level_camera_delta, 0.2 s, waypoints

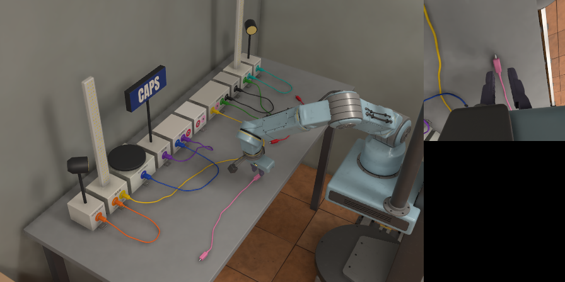R 169 1239 1338, 16 97 17, 73 0 -68, 22. Base. Camera 1286, 1 64 77, 100 -1 0

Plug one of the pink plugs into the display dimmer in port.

R499518503500499500500 B500500500
